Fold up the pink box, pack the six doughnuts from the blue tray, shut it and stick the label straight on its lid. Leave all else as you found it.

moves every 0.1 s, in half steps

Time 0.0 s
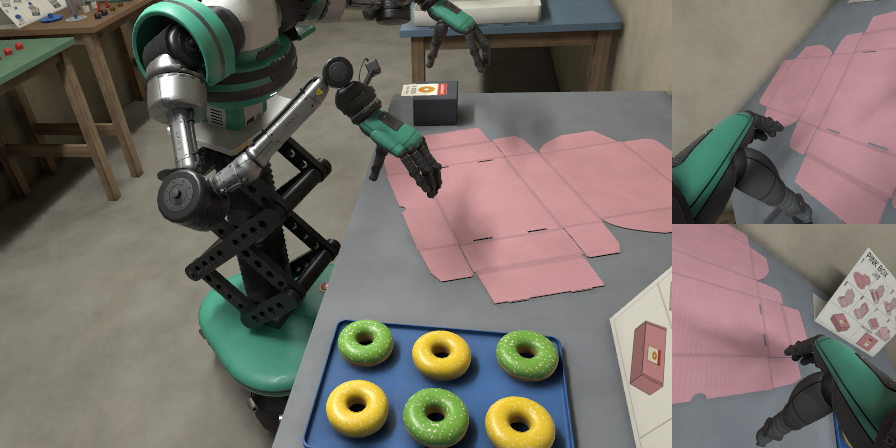C535 R517633471500600501589500455096t515488623i521606624m504606625r487607622l472604602e425628459 L555615560499600500410499544096t515512623i521394624m504394625r488393622l472396602e527602649

R500502500 L500502500
R500496500 L500494500
R499480502e502484507 L499480502e495494493
R499460502498500499500e499468513 L497460500498500499500e489484488
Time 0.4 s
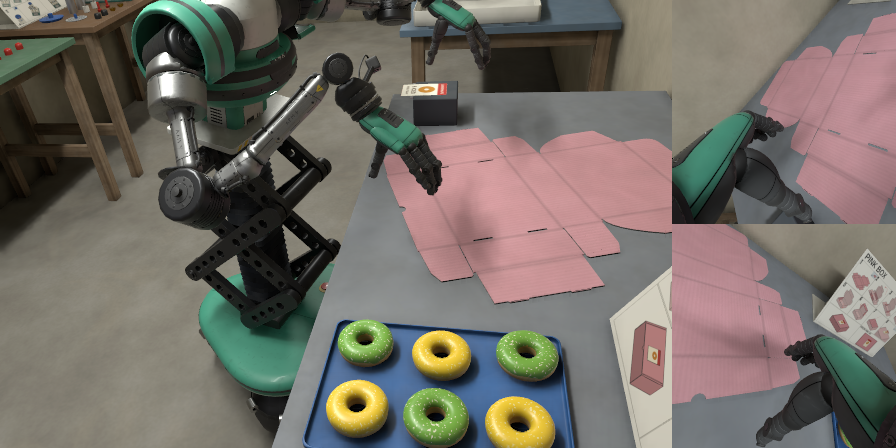C535 R518630471500600501589500455096t515488623i521606624m504606625r487607622l472604602e425627459 L555612560499600500410499545096t515512623i521394624m504394625r488393622l472396602e527602648

R497444500e500454516 L496446502e488472487
R497446500e502454513 L496446502e489468485
R499452502e501454511 L500452500e491468486
R501460498e498456511 L501458498e489466491
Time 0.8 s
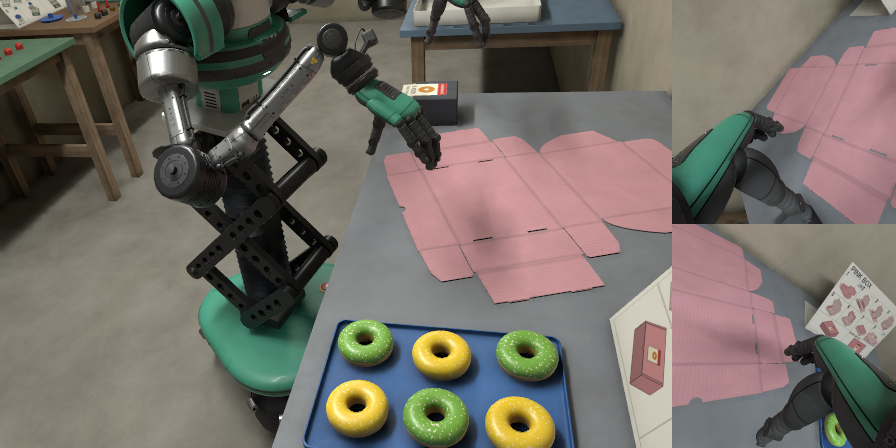C535 R517618472501600500589499455096t515488623i521606624m504606625r487607622l472604602e426618462 L554601560500600500410500545096t515512623i521394624m504394625r488393622l472396602e525596645

R501464498e495458512 L503462500e488468492
R500462500e497458513 L500464500e488470489
R499470502e494460513 L500472500e485474492
R500488500502500501500e492476515 Le487486494
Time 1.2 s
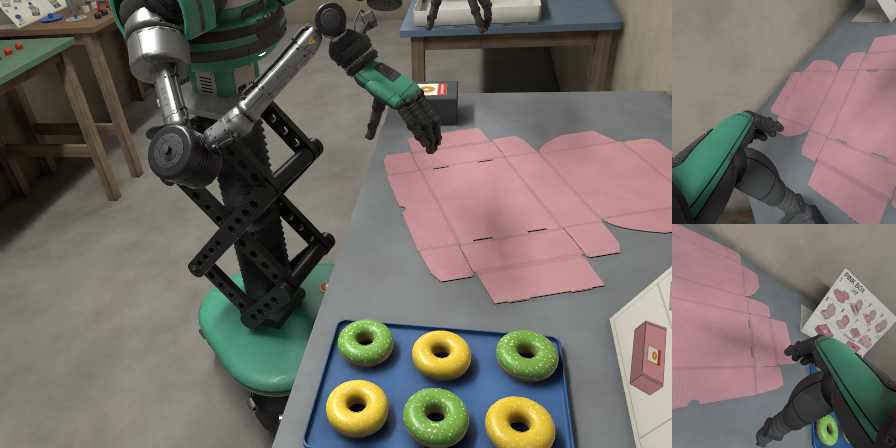C535 R517611471501600500589500455096t515488623i521606624m504606625r487607622l472604602e425609465 L555593560500600500410500545096t515512623i521394624m504394625r488393622l472396602e523590644

L501500498
L501506498502500501500
hold
hold
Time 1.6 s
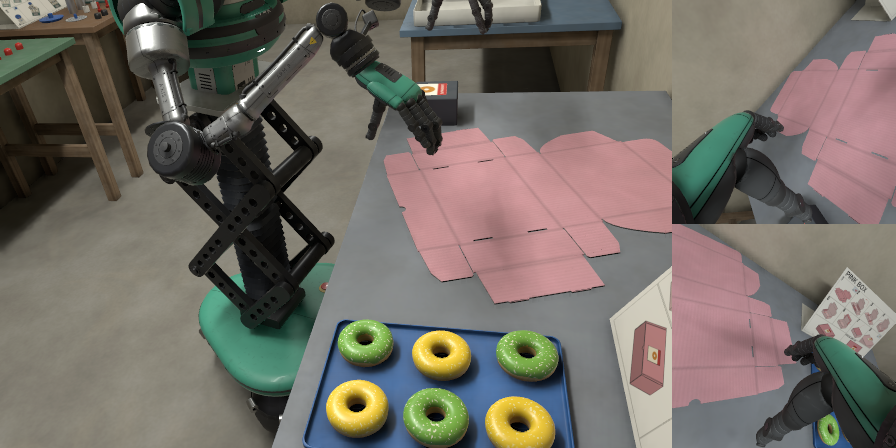C535 R518612471500600501589500455096t515488623i521606624m504606625r487607622l472604602e424608466 L555594560499600501410499544096t515512623i521394624m504394625r488393622l472396602e522589643

hold
B500499501
B498494504
B496486509
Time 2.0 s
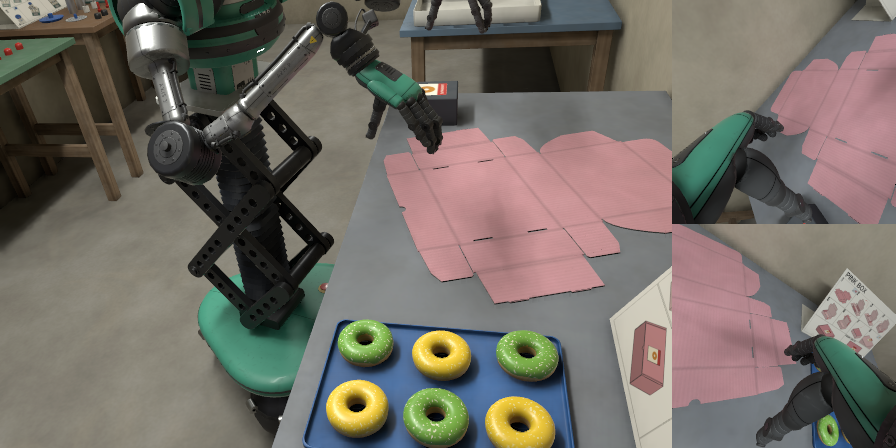C535 R518612471500600501590500456096t515488623i521606624m504606625r487607622l472604602e424608465 L555594560499600500410499544096t515512623i521394624m504394625r488393622l472396602e521589643

B493477516
B491469522
B489461527
B488454531
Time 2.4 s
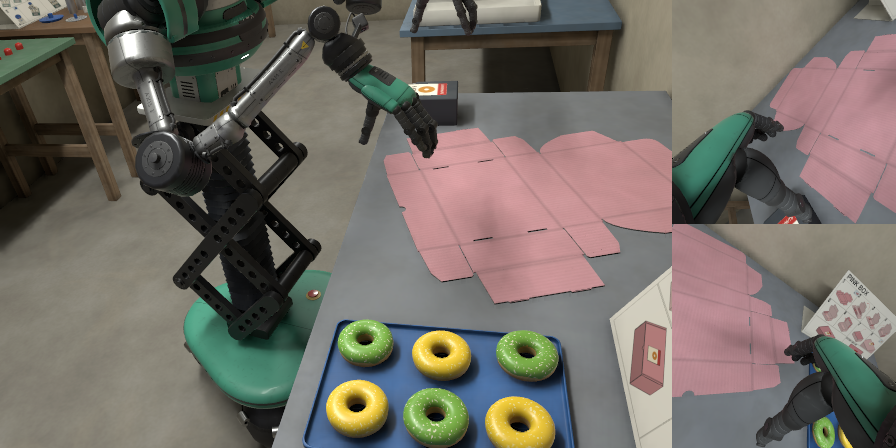C535 R514611467500600501592500462096t515488623i521606624m504606625r487607622l472604602e422608456 L545594558499600500408499538096t515512623i521394624m504394625r488393622l472396602e509589639

B486450534
B485448536
L498500499 B485447536
B486447536
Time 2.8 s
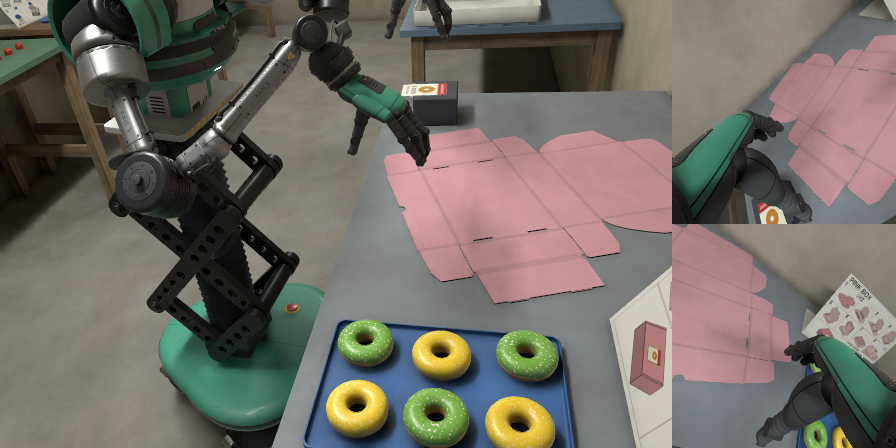C535 R509611459500600501596500471096t515488623i521606624m504606625r487607622l472604602e419608440 L531594553499600500404499529096t515512623i521394624m504394625r488393622l472396602e487589630

B487449535
B488454532
B489460528
B490467522
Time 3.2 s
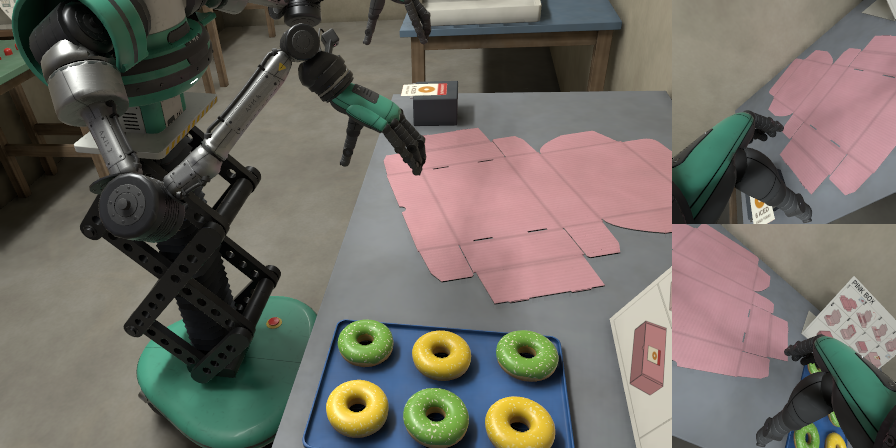C535 R507612452500600501598500480096t515488623i521606624m504606625r487607622l472604602e418608425 L520594547499600501402499520096t515512623i521394624m504394625r488393622l472396602e469589621

B493475517
B495484511
hold
hold
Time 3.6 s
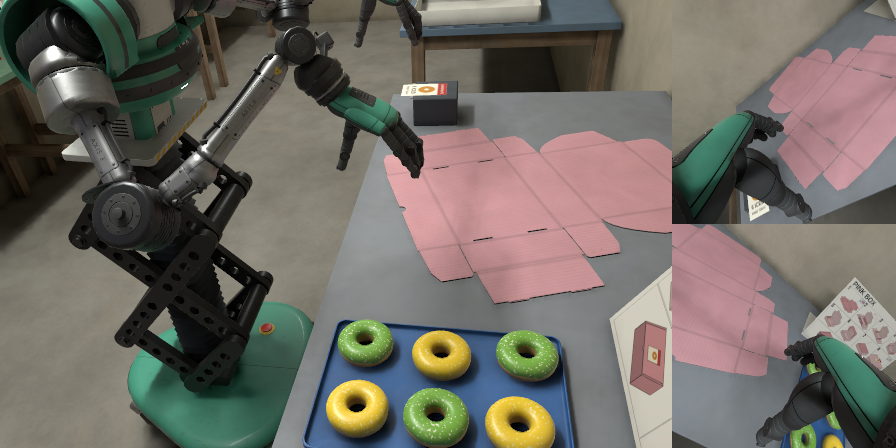C535 R506612450500600501598500482096t515488623i521606624m504606625r487607622l472604602e418608419 L517593546499600501402499518096t515512623i521394624m504394625r488393622l472396602e462589616

hold
hold
hold
hold
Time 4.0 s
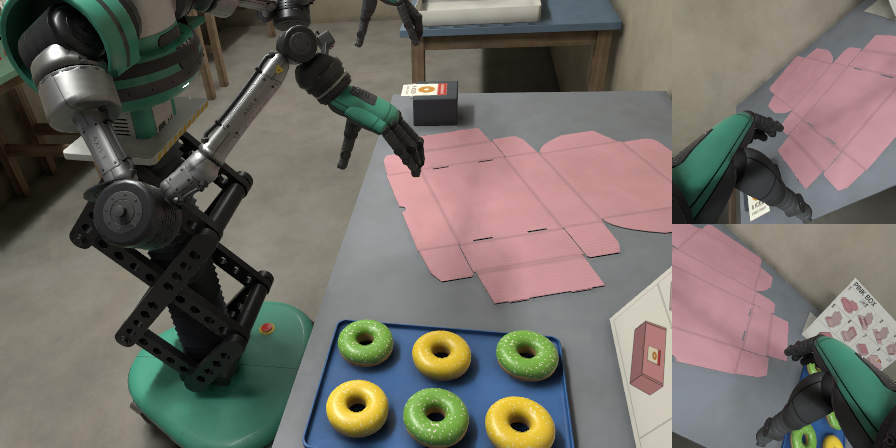C535 R506612451500600501598500482096t515488623i521606624m504606625r487607622l472604602e418608419 L517594546499600500402499518096t515512623i521394624m504394625r488393622l472396602e462589616

Lt507496501i500497499m500499500
Lt537473501i501491496m500491499r500496499
Lt557443487i503475486m500478495r498487495l497496497
Lt549419467i505470479m500461483r496472485l494491493
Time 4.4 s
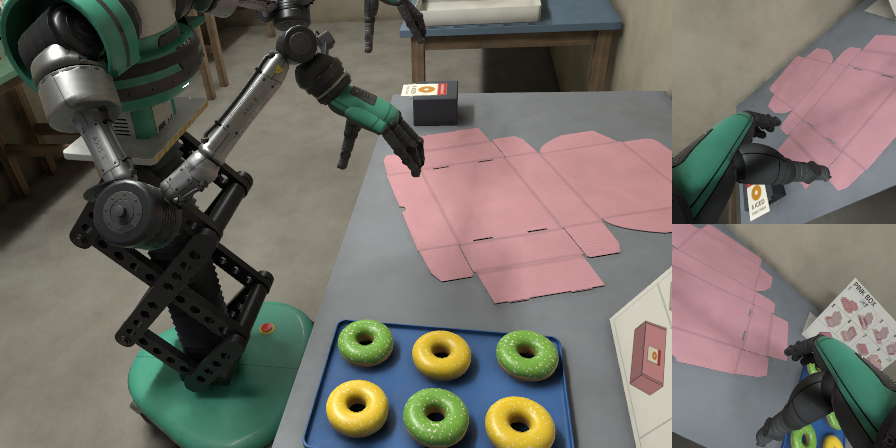C535 R506612451500600501598500482096t515488623i521606624m504606625r487607622l472604602e418608419 L517594546499600500402499518081t565473619i523378616m504377622r486384618l471394602e462589616

Lt509414453i505473478m500465479r496470480l490484486
Lt485440464l491484485
Li501492491m500492491r498490491l494490489
Lt488488492r499495495l497495494
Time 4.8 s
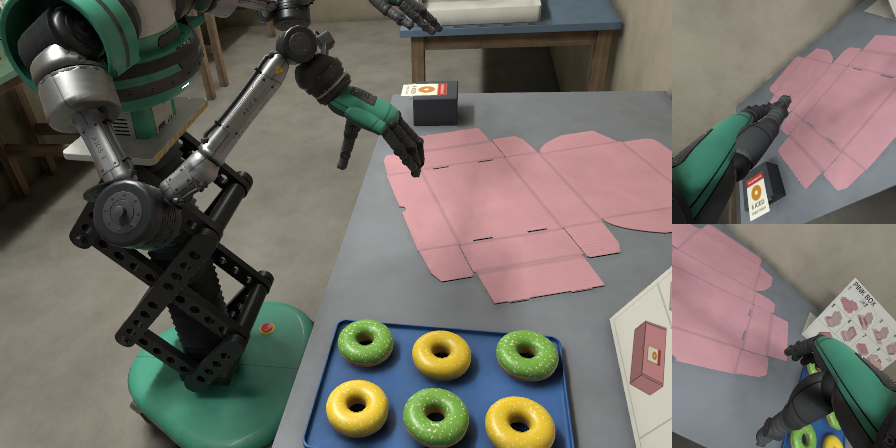C535 R506612451500600501598500482096t515488623i521606624m504606625r487607622l472604602e418608419 L517594546499600500402499518031t561400576i526360602m504348603r483357599l461380589e462589616

Lt493495497l498497496
Rt507504501i500503499m500501500 Lt495497499
Rt537527501i501509496m500509499r500504499
Rt558557487i503525486m500522495r499513495l497504497 Ll500498497
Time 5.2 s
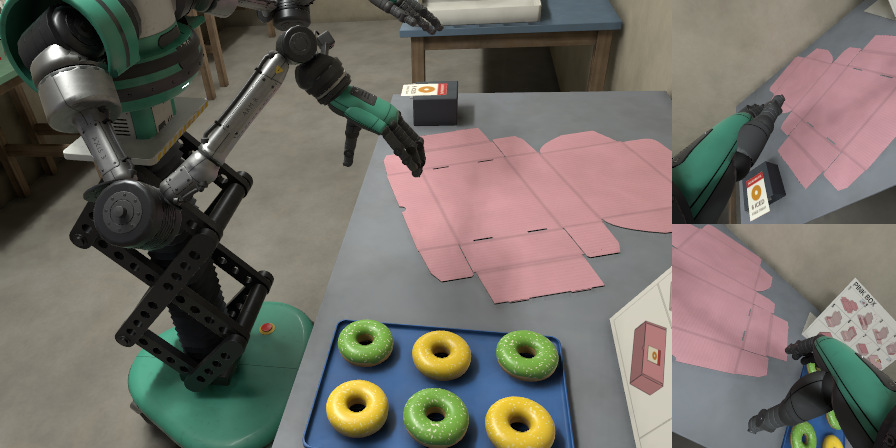C535 R506612451500600501598500482094t540502625i522611622m504612625r487609621l472605602e418608419 L517594546499600500402499518027t555396574i526360602m504347602r482355597l460379588e462589616

Rt549581467i505530479m500538483r497528485l494509493
Rt509586453i504527478m500535479r496530480l490516486
Rt485560464r496521484l491516485
Rt481531481m501508492r498510490l494511489
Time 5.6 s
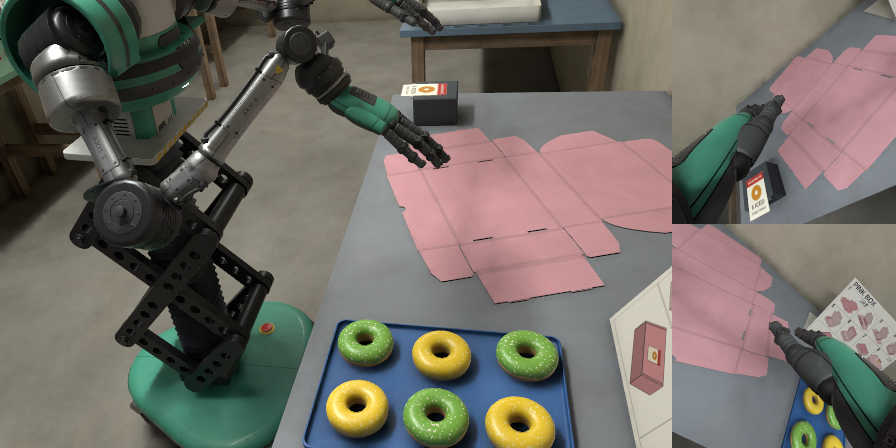C535 R506612451500600501598500482034t566596578i526639602m504651604r483642601l462619590e418608419 L517594546499600500402499518027t555396574i526360602m504347602r482355597l461379588e462589616

Rt487512492i501505494m501503497r499505495
Rt493505498l499503496
R514516505500494497500m500501499 L508520497500500497500
R538540512499486492500 L521546489498498493500
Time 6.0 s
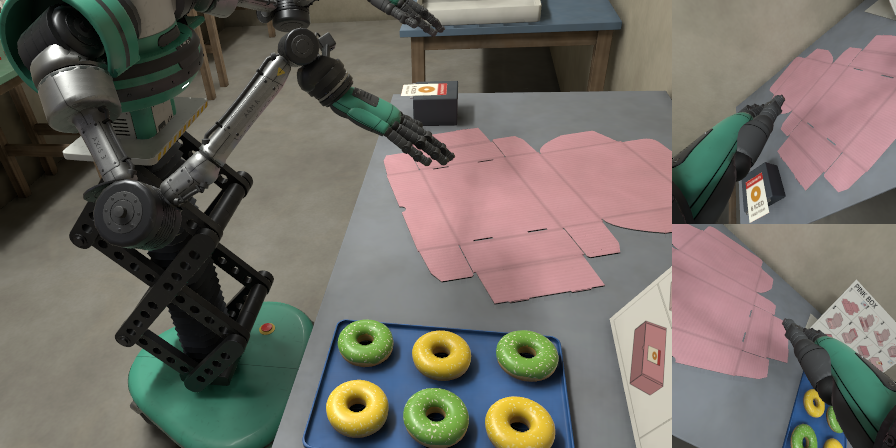C535 R508613451501600501599499485028t556604574i526640601m505653602r482645597l461622587e418608419 L518596546500600500402500518027t555396574i526360601m504347602r482355597l461379588e462590617

R561562519502478486500 L533572481498498487500
R575572521502474483500 L542586476498498485500
R579576522502472480500 L545592476498498485500
R581580523502470480500 L545594476496496483500
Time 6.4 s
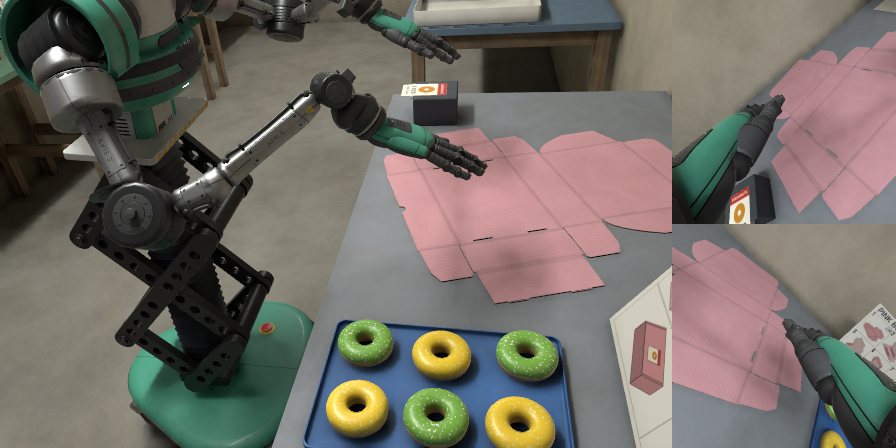C535 R523627456512599503599488503028t556604574i526640601m505653602r482645597l461622587e419611423 L527613541510600499402510516027t555396574i526360601m504347602r482355597l461379588e459596616

R578580523502470480500 L545594476496496483500
R581578523502472480500 L544596475496498483500
R581578523503472479500 L545594476496498483500
R581578523503472479500 L545594476496496483500e490532475
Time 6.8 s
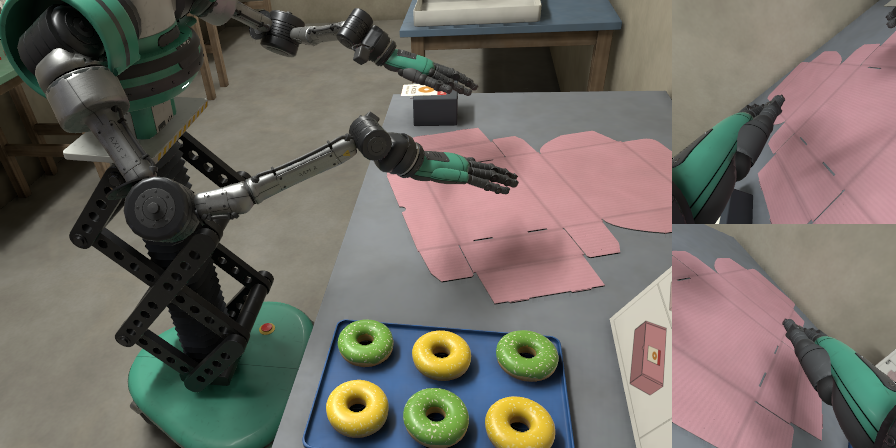C535 R540643461523597508595476522028t556604574i526640601m505653602r482645597l461622587e424613429 L536631537520598497403520514027t555396574i526360601m504347602r482355597l461379588e455603612

R575574521502472480500 L545596476496496483500e492530469
R568568520502474483500 L545596473497496482500
R550548512502484486500 L542590476496498483500
L537580479498498485500
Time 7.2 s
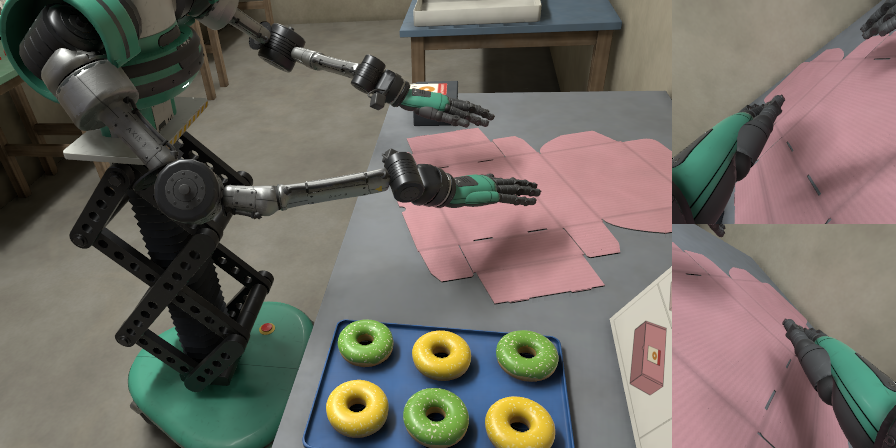C535 R552654464531594513588467535028t556604574i526640601m505653602r482645597l461622587e433610436 L546650532530595496406531512027t555396574i526360601m504347602r482355597l461379588e454610604

L526556486
R500500500500500497500 L511528491498498493500
hold
L500502503
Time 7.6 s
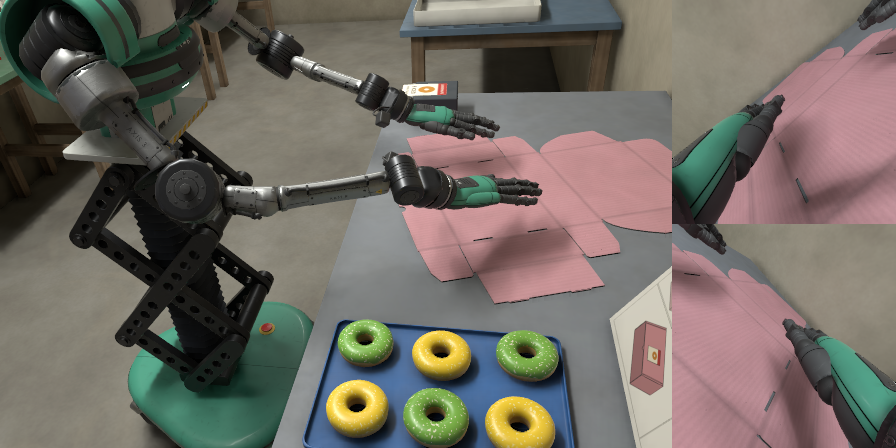C535 R552654464532594513587466535028t556604574i526640601m505653602r482645597l461622587e434610436 L548655530534594496407534511027t555396574i526360601m504347602r482355597l461379588e453613600

L502500501500500500500
hold
hold
R498510499 L497510500
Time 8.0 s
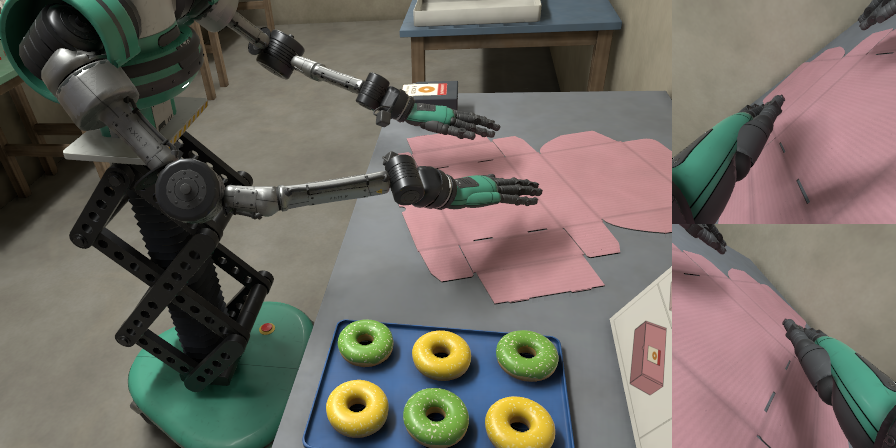C535 R552654464532594513587466535028t556604574i526640601m505653602r482645597l461622587e434610436 L548655530534594496407534511027t555396574i526360601m504347602r482355597l461379588e453612600

R497542500 L493544502
R494578500 L489580504
R493600502 L485600502500498500500
R493598499 L486596501
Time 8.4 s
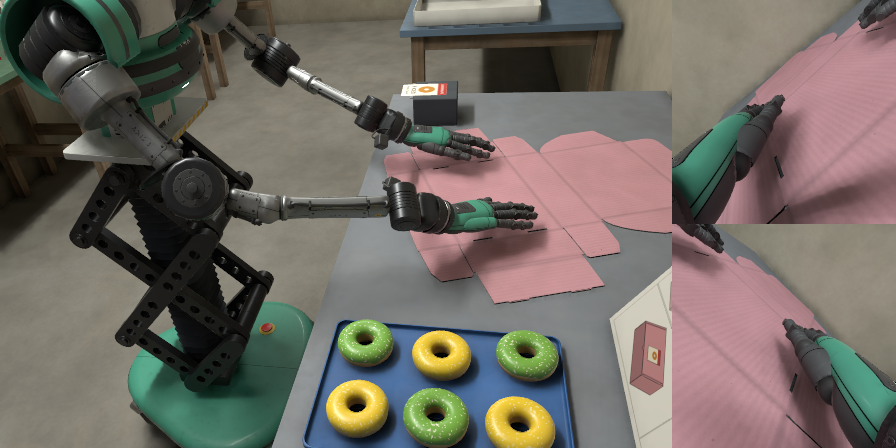C535 R551669465532594513587466535028t556604574i526640601m505653602r482645597l461622587e434612440 L546670531534594496407534510027t555396574i526360601m504347602r482355597l461379588e450616598

R493582499 L486582501
R496562499 L490564502
R496544499i500501499 L493544502i501499498m501501502
R498530499i501500500m500497503l499501498 L496532502i501500500m501501502
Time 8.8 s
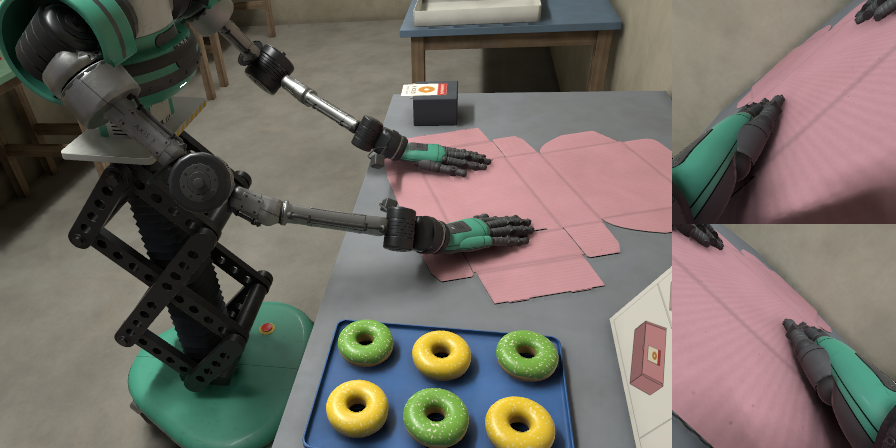C535 R551676464536592514586462534033t556604574i526646594m504657598r482648594l461623585e436612446 L544678531537593496408538510032t555396574i526354594m504343598r482352594l461377585e447619594

R498524499 L497524503m501502502r500503503
R494522498r500497504 L495520503m501504505r500504504l499500499
R479524500498502509500i501497502m500497504r500496504 L485520502501502508500i502503503r500504505
R460524503496504510500i501497503l499500499 L473522503501504508500m501503504r500503504l499501500
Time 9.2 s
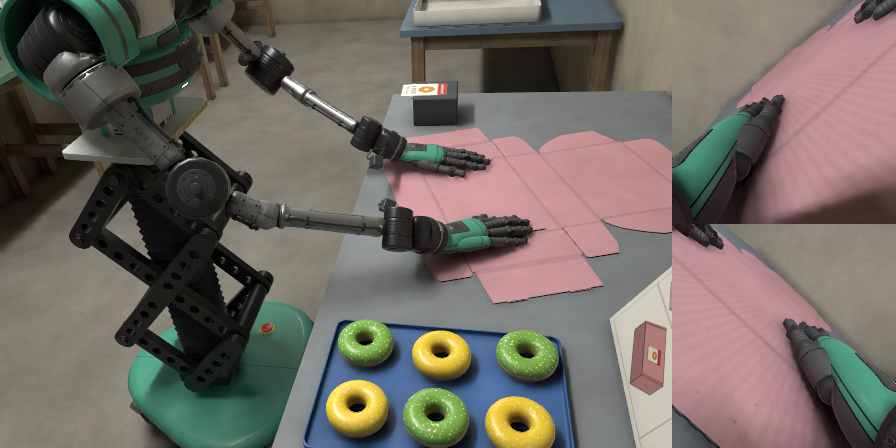C535 R549676465536592513586462533032t556604574i526646594m504657597r482647594l460623585e434613444 L543678531538593496408538511032t555396574i526354594m504343598r482352594l461376585e446620595

R435524504496508510500i501496503m500496505r500496505 L456520504501508508500i502504503m501505506l499500499
R415522505499510510500i501496503m500495506l500500498 L445518505501512508500t501501501i502503503m501506507r500505506l499500499
R407522506499512510500i502495504m500495507r501495505l500500498 L439518505501514508500i502503502m501506507r501506507l499501500
R407520506498512509500i502497502m500494507r501495506l500500497 L439518505501514508500i501503502m501506508r501506507l499501499
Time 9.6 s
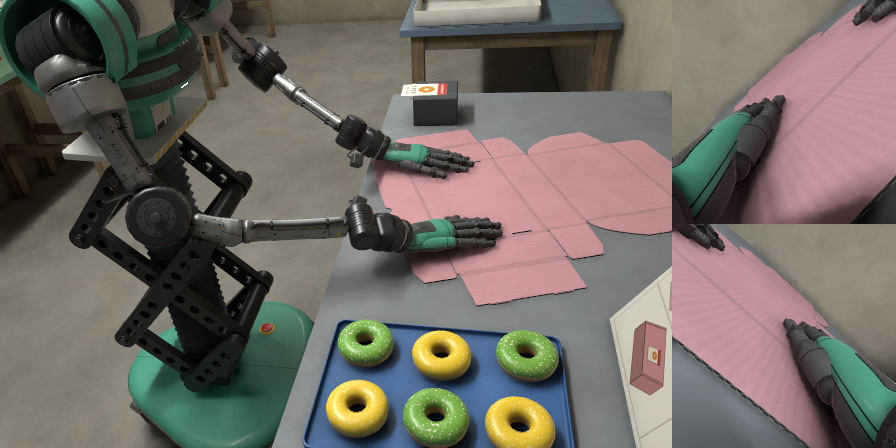C535 R534676466536593511589462527032t556604574i527646594m504657598r482647595l460623585e418621438 L534677532537592493409538518032t556396575i527355595m504344599r482354595l460377586e441620601

R410518506498514509500i502498501m501492509r501494507l500499499 L439518505501514508500i501501500m501506508r501506507l499500498
R410518506498514509500i501497501m501492510l500502497 L441518504502514510500t499500500i501501500m501507508l499499496
R410516506498512509500i500497502m501491510r501493507l500501500 L439516505502514510500i501500498m500506507r501506507l499498495
R410516506498512509500i500496503m501492509 L439516505502514510500i501500498m500507507l500499496
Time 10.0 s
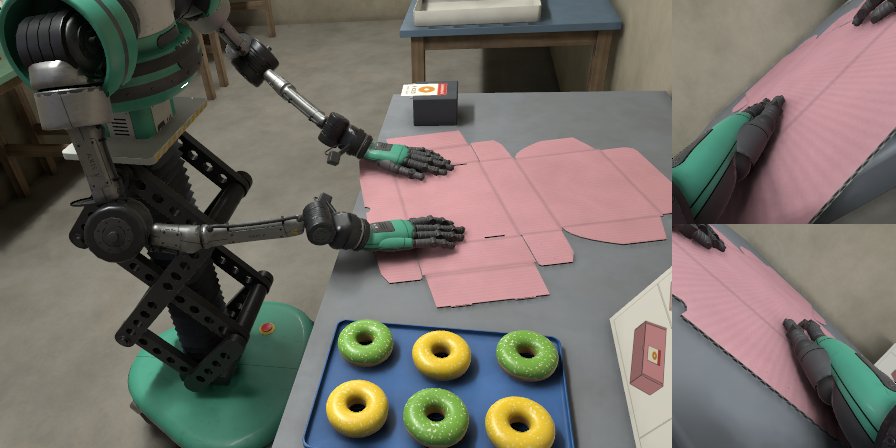C535 R517676467537592507590462519031t556604574i528644593m504655600r482646596l460624583e398628442 L523677532536593490411538527031t555396575i528355595m504345600r482354596l459376582e436619609

R410516506499512510500i500497504m501493508r501493507l500499502 L439516505501514508500i501499496m500505506l501501501
R408516507499514510500i499497504m501492509r501493507l500499502 L441516504501512508500m501506506r500506506l501499501
R410514506499514510500 L441516504502512507500i500498494m501507508
R411514507499514510500i499497504m501491510r501493508 L441514504502514507500i499501501l500501502
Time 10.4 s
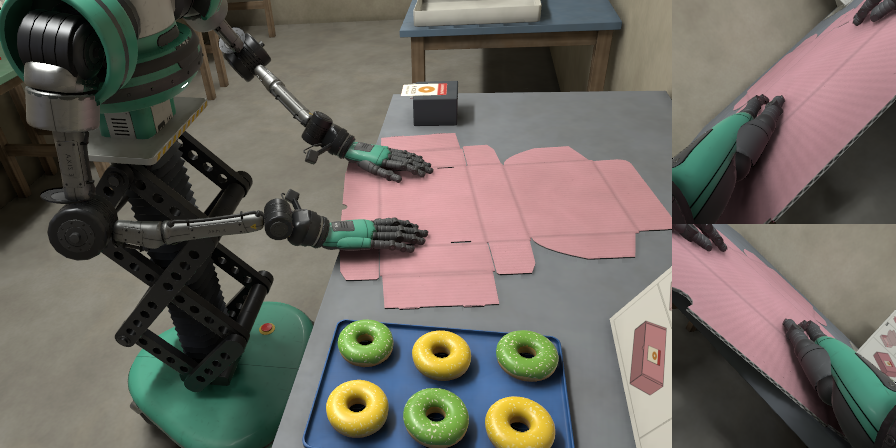C535 R500675468538593504592462510030t556604574i528643595m505655601r483645597l460623585e379630449 L511677533535593487414538534032t555396575i528353590m504344599r482354596l460375583e430617615

R411514507499514510500m500491510r501493508 L441514507502514507500i498504506m501509510r501507508
R412516506501512508500i499497504m500491509r500493508 L445514505501512508500m501509509r501508508
R427514505501510508500i499497505r500494506 L454514504501510508500i500501502
R448514502499508510500i499497505 L465516504503508508500i500502503m501509509
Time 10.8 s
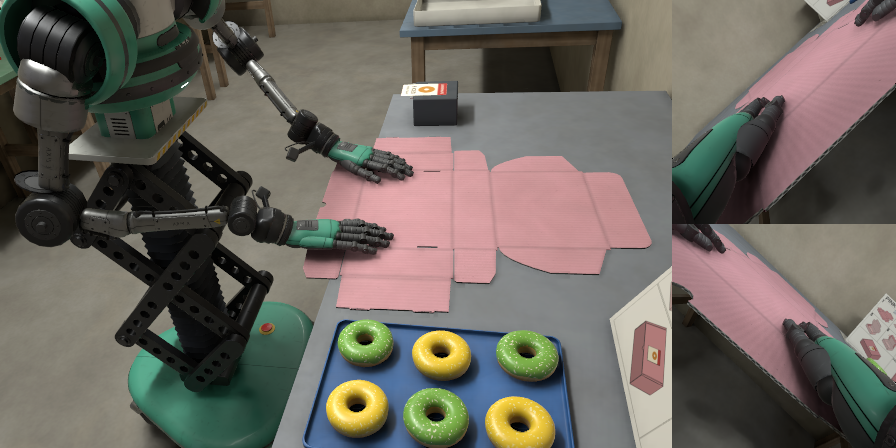C535 R485675470538593502592462504029t556604574i527643597m505653602r484644599l460623585e363627457 L502677533534593484417538541030t555396575i527356595m505346601r483355597l460377585e425614620

R472514499499506510500m499492508r499495505 L479518503i500503504r501507508
Ri499498503 Li500501502m501509510r501508508
R494516498 Li500501502r501507508
Ri499498503r499496505 Lm501510510
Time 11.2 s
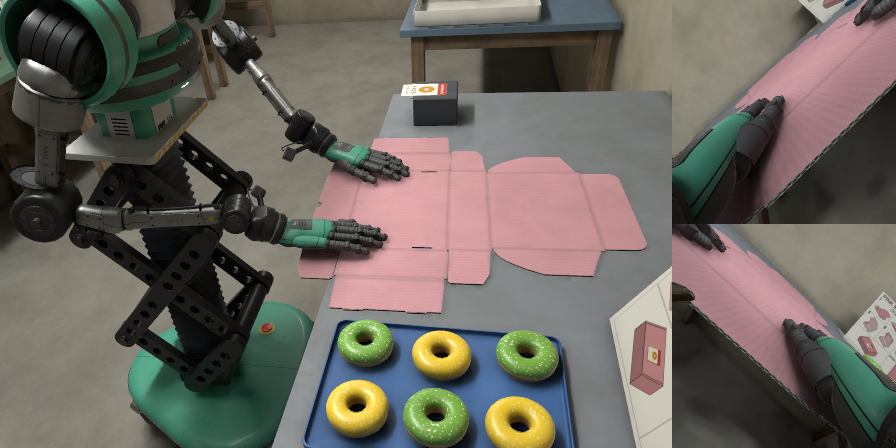C535 R483675470537593501593463503030t556604574i527644597m505654602r483644598l460623585e360626460 L501677533534593484417538542031t555396575i526355595m504345601r482355597l460377585e424614621

Ri499496504m499492508 Lm501510510
R496496499i499495505r499496505e499500489 L496500502503502508500i501502503r501508508
R496468499r499496504e497498476 L494472500m501511511
R488442514502504513500i500498502m499493507r499498502e495496485 L499456492506512511500
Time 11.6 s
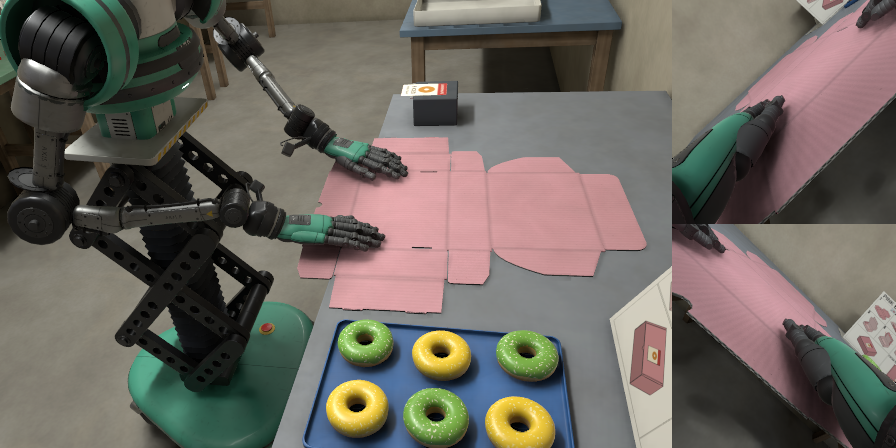C535 R482671470535594501594465502025t556604574i526640601m504647608r482641603l460623585e359626458 L500673533532593484417536543026t555396575i527357598m505353609r483361604l460377585e426612623

R477426535503506518500i500502498m499498502e495496496 L504452480509526511500i500498498r500502502
R464424556500508524500i501503496m500505495r500504496e502500501 L509462471513536509500m500496496r499495495
R455430567500508530500i501503497m501507493r501503496e512506505 L509476468513538509500m499492492r499493493
R453436568500508530500r501502497e524512503 L511484467513538509500m499492492
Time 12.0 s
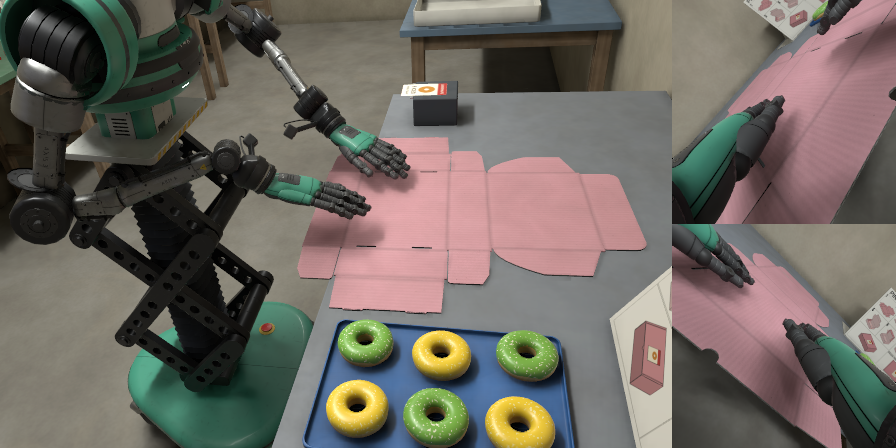C535 R474656481518598500598482497029t556604574i527643597m504652604r482643600l460623585e359625458 L501666527522596486428526564028t555396575i527356597m505350605r482356599l460377585e438605625

R456442565502508528500r500502497e538516496 L511486467512538508500i500499498
R467460546501506520500m500501499r500503497e538514493 L511488467512540508500m500498498
R486480522e524508497 L511488467511540509500
Rr500503497 L512486465511538509500i500499498
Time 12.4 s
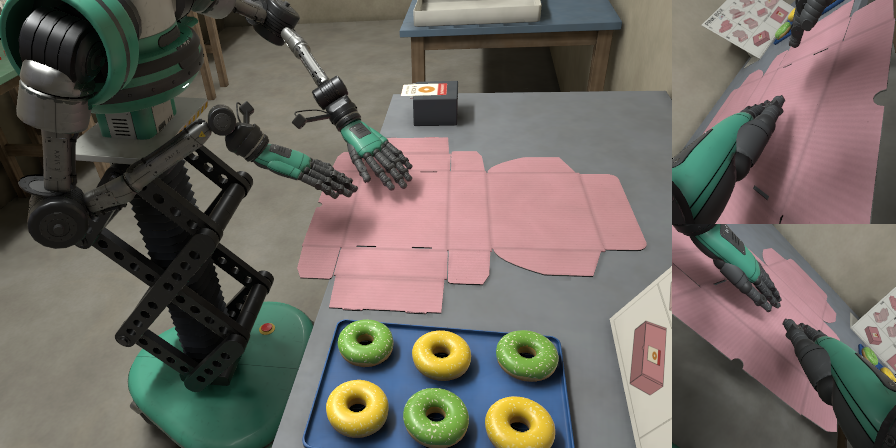C535 R468649489508600500600492494030t556604574i527644597m505653602r483645598l460623585e365628457 L503664521513599489447516583029t555396575i527358599m504347602r482355598l460377585e451598622

Rr500502497 L509486465512538508500
L508488464513538509500
L509490465513538509500
Rr500501498 L511490467513538509500
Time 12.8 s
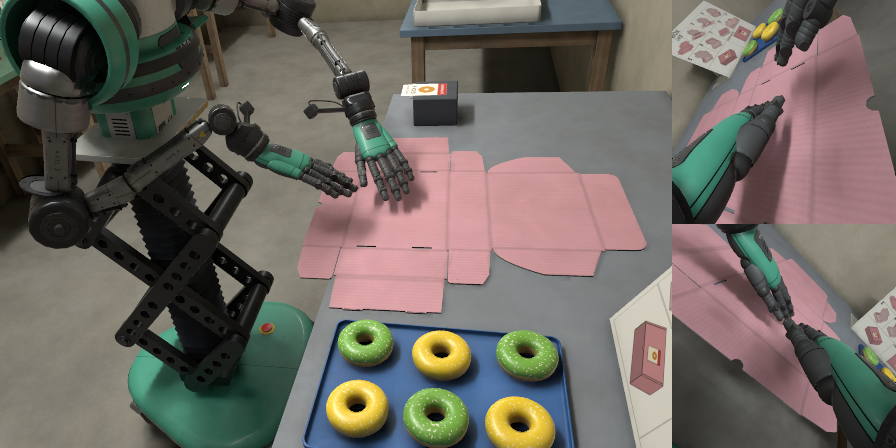C535 R468649489508600500600492494030t556604574i527644597m505653602r483644599l460623585e365628457 L505661514506600496470506595029t555396575i526359600m504347602r482355598l460377585e463591614

Rr500501498 L511488467512538508500
L509488465511538509500
L509488465511536509500
L507492474508528507500
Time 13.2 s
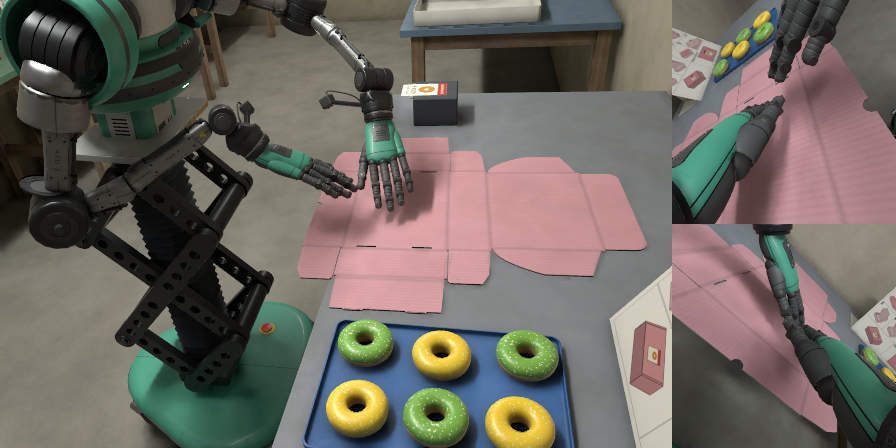C535 R468649489508600500600492494030t556604574i527644597m505653602r483642601l460623585e365628457 L507658507499600503495497600029t555396575i526359600m504347602r482355598l460377585e471589603

hold
hold
Rr499503497
hold
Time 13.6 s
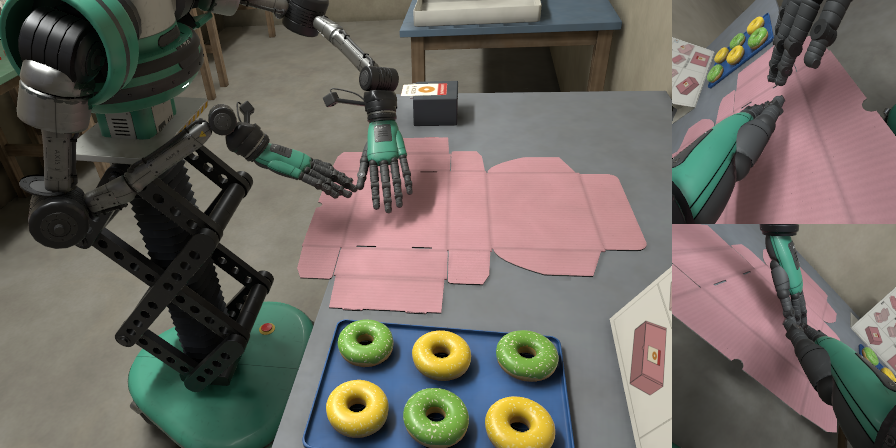C535 R468649489508600500600492494030t556604574i527644597m505653602r483644599l460623585e365628457 L507658507499600503498497600029t555396575i526359600m504347602r482355598l460377585e472589601

Rr499503496 L498502499
Rr500502497
R500504500r500500499
R500506500
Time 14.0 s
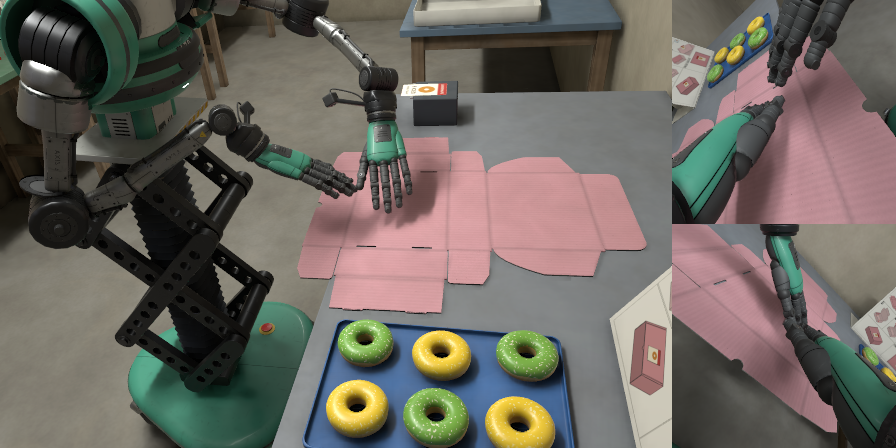C535 R468649489508600500600492494030t556604574i527644597m505653602r482645597l460623585e365628457 L507658507499600503498497600029t555396575i526359600m504347602r482355598l460377585e472589601

Rr500499501
hold
hold
R529510485498500493500 L505502510495486496500
R558518471499498486500 L510504522492470493500
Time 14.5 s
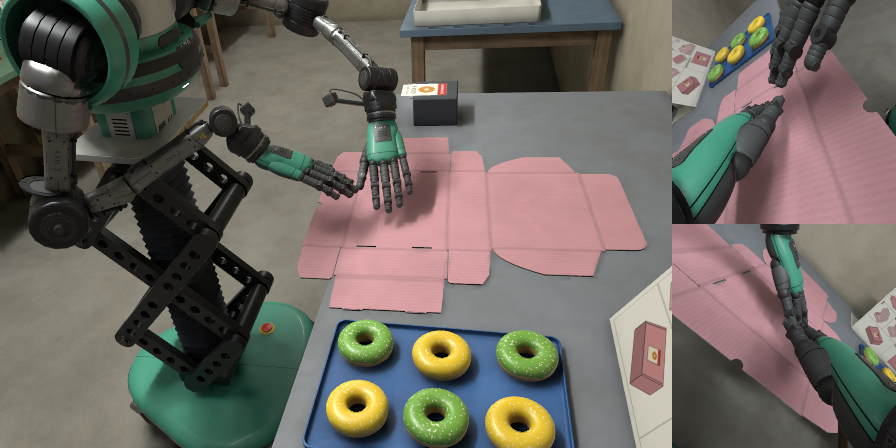C535 R470650488509600500599491494030t556604574i527644597m505653602r482645597l460623585e366628457 L507658507500600502495498600029t555396575i526359600m504347602r482355598l460377585e472589602

R578524462499498480500 L512506529488462492500
R584524459499496480500 L513506528488460492500
R585526458500496479500 L513504528488460492500
R585524458499496477500 L513504528488460492500
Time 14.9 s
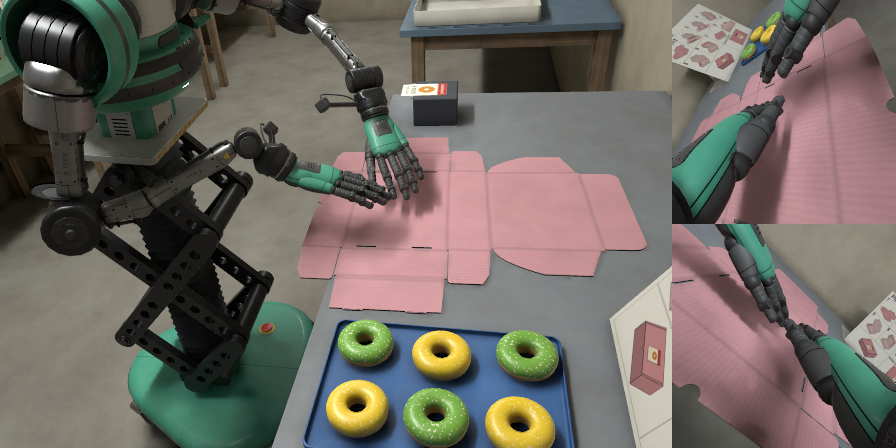C535 R487654480522598500598478497030t556604574i527644597m504653602r482645597l460623585e374630452 L510658513506600495468506595029t555396575i526359600m504347602r482355598l460377585e466589611

R581524459499498477500 L512506526488462492500
R573522463499498480500 L512506526487462491500
R545516476 L513506528487460491500
R518506489500500494500 L512506529488460492500
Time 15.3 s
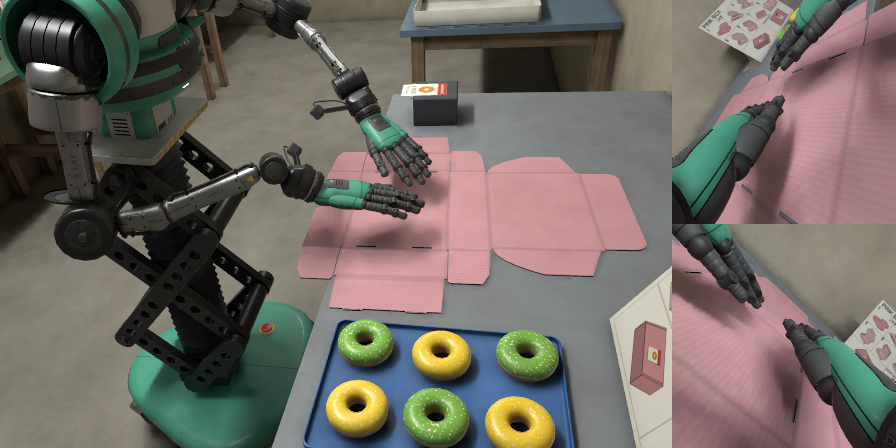C535 R501658473533594499594467499030t556604574i527644597m504653602r482645597l460623585e381630449 L513659518513598489445517582029t555396575i526359600m504347602r482355598l460377585e459594617

L513504528488460492500
L512504526488460492500
L513506528489460491500
L513506525489460491500e462532504
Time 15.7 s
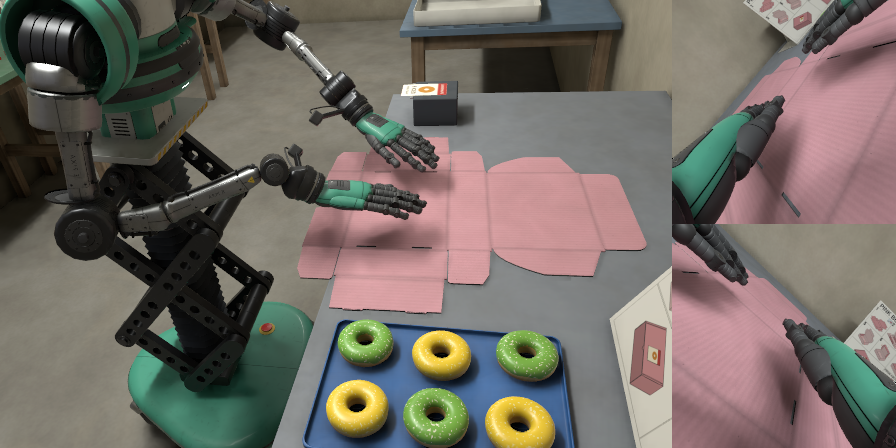C535 R501658473534594499594466498030t556604574i527644597m504653602r482645597l460623585e381630449 L516659524522597486425526562029t555396575i526359600m504347602r482355598l460377585e450601620

L513506525489460491500
L513504522488464492500
L508506515494478495500
L503504505497492497500
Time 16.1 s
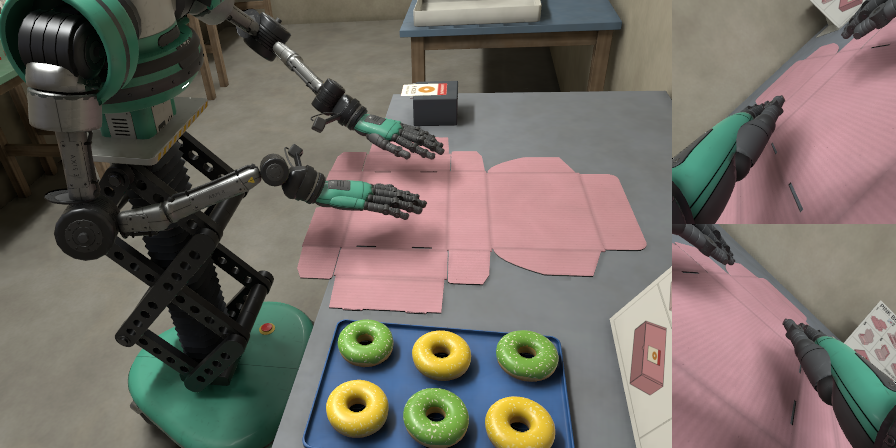C535 R501658473534594499594466498030t556604574i527644597m504653602r482645597l460623585e381630449 L518660528530594485415533541029t555396575i526359600m504347602r482355598l460377585e444607619

hold
hold
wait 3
L498504499
hold
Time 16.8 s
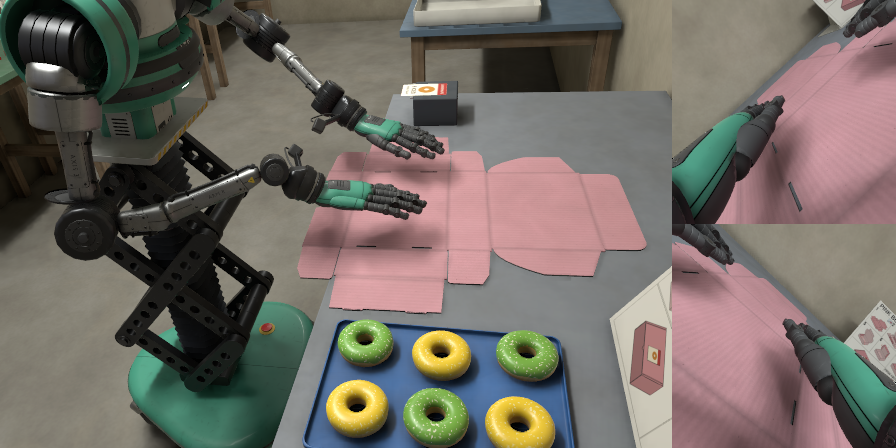C535 R502658473534594499594466498030t556604574i527644597m504653602r482645597l460623585e381630449 L518660528531594485415534540029t555396575i526359600m504347602r482355598l460377585e444607619

hold
hold
R500520500 L499520502
R500550500 L499550502
R497576500 L499576502
